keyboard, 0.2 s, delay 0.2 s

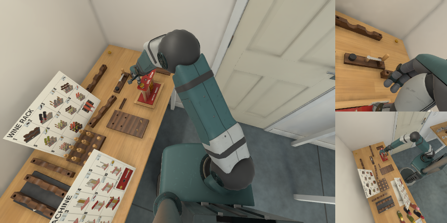R -180 724 572, 0 100 0, -54 0 84, 33, tips 21 24 124, 24 72 125, 7 72 125. Base. Head 4 64. Camera 929, 0 90 44, 100 0 0

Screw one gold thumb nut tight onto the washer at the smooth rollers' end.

> d10 s6 thumb -1 -3 0
